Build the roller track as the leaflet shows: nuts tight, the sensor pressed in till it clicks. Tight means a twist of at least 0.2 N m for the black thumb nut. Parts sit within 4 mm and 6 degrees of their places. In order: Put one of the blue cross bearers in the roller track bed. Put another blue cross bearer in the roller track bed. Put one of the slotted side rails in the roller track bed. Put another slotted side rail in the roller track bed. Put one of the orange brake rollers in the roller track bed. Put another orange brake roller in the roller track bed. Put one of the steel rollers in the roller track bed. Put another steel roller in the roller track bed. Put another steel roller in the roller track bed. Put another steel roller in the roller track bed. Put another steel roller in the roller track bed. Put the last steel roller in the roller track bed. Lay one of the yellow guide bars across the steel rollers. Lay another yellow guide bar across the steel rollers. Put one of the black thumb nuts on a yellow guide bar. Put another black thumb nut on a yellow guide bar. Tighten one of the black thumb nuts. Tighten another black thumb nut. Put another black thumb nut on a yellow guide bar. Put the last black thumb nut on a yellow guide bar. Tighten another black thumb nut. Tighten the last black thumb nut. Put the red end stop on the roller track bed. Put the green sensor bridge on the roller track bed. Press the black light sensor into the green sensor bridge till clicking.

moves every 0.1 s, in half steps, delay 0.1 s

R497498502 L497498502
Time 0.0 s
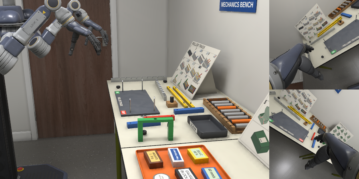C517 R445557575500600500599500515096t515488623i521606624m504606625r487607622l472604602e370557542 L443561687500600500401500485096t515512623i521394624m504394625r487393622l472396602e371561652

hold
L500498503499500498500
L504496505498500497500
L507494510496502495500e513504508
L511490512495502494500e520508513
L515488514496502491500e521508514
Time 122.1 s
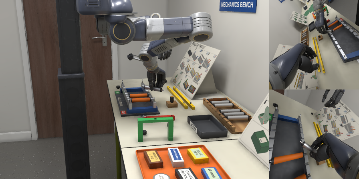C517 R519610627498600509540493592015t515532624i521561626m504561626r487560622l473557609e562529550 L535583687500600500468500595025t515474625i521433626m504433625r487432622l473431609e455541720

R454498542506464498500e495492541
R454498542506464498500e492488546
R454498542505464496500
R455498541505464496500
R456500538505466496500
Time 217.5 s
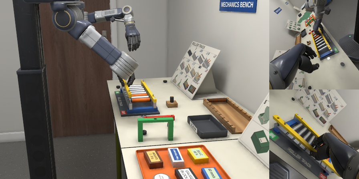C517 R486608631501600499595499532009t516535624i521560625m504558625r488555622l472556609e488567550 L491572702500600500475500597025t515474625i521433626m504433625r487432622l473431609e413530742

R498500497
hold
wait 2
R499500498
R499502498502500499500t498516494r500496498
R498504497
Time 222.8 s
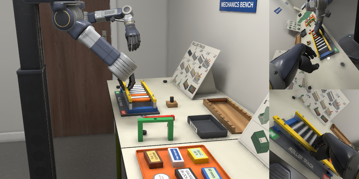C517 R486613631500600502595500532009t515535624i521560625m504558625r487555621l472556609e487568547 L491572702500600500475500597025t515474625i521433626m504433625r487432622l473431609e413530742

R498510497
R499506498
hold
hold
hold
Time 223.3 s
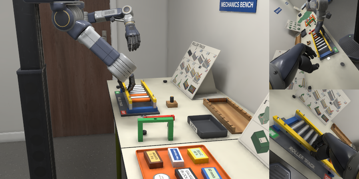C517 R486615631500600502595500532009t515535624i521560625m504558625r488555621l472556609e486568547 L491572702500600500475500597025t515474625i521433626m504433625r487432622l473431609e413530742

hold
Rt499509497i500495498m500498499r500498499
Rt500501500i500499500m500499500r500499500
Rt500499500i500502500m500501500r500502500l500502500
Rt500498500i500503500m500503500r500503500l500503500
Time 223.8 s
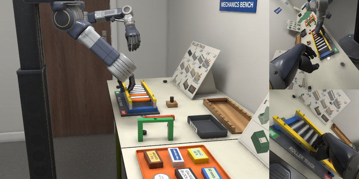C517 R486615631500600502595500532011t516533625i521561625m504558625r487555621l472556609e486568547 L491572702500600500475500597025t515474625i521433626m504433625r487432622l473431609e413530742

Rt499497500i500504500m500505500r500504500l500505500
Rt499494499i500506500m500509500r500510500l499510500
Ri500504500m500509500r500510500l500509500
Rt500496500i500504501l500508500
Rm500502500
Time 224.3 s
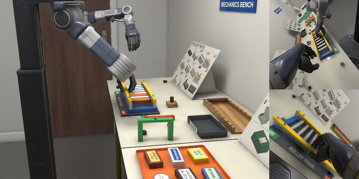C517 R486615631500600502595500532025t515527624i521566625m504568625r487566621l472568609e486568547 L491572702500600500475500597025t515474625i521433626m504433625r487432622l473431609e413530742

Rm500499501
Ri500502500
hold
hold
hold
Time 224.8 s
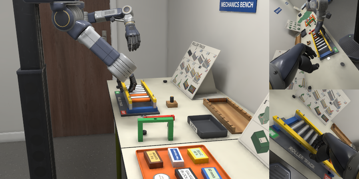C517 R486615631500600502595500532026t515526624i521568625m504567626r487567621l472569609e486568547 L491572702500600500475500597025t515474625i521433626m504433625r487432622l473431609e413530742

R500486493500496500500
R501474484500490500500m501500499
R505472469500480500500i500499500e515462454
R508478457500470500500i500498500
R509482448500466500500
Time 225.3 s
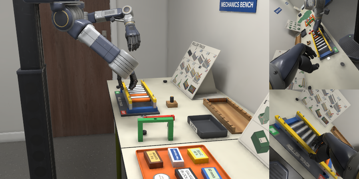C517 R488610625500600501589500545026t515526624i521568625m505567625r487567621l472569609e489561537 L491572702500600500475500597025t515474625i521433626m504433625r487432622l473431609e413530742

R508484447500464500500
R508484447500462500500m499500501
R508482447500464500500e485408419
R507484450500466500500e484404432
R508486454500468500500
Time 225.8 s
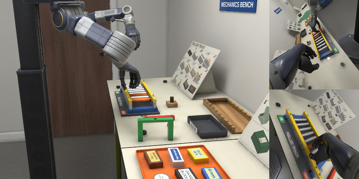C517 R490605611500600501568500573026t515526624i521567625m504567626r487567621l472569609e485539514 L491572702500600500475500597025t515474625i521433626m504433625r487432622l473431609e413530742

R505488466502476499500
R503492478502486499500
R502496489500494500500
hold
hold
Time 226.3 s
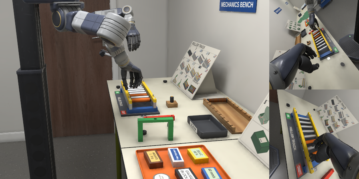C517 R492604606500600501558499581026t515526624i521567625m504567626r487567621l472569609e483528509 L491572702500600500475500597025t515474625i521433626m504433625r487432622l473431609e413530742

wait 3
R497500500
hold
R497500500
R497500500
hold
hold
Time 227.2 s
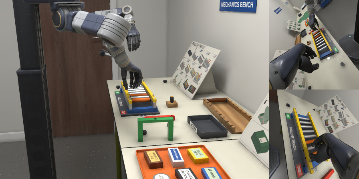C517 R492604606500600501558499581026t515526624i521567625m504567626r487567621l472569609e483528509 L491572702500600500475500597025t515474625i521433626m504433625r487432622l473431609e413530742

Lt500501500i500498500
Lt500509501i500489502m500494501r501505497l500501500
Lt500522502i501476502m500481503r501519485l503513495
Lt500532500i502467499m501470502r502529463l506528479
Lt500530497m502469499r502521454l506529460
Li502485496m502478497r501508462l502516459
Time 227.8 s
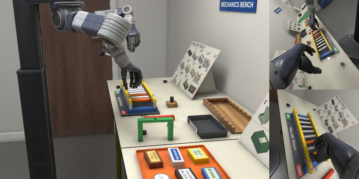C517 R492604606500600501558499581026t515526624i521567625m504567626r487567621l472569609e483528509 L491572702500600500475500597086t515504625i523400626m505405628r490461587l478458588e413530742

Li501494498r500499481l500504475
Lr500498494l500498491
Lr500500498l500499497
Lr500500498l500499497
Ri500502500 Ll501500498
Rt500493502i501510502m501505501r500496498l501499500
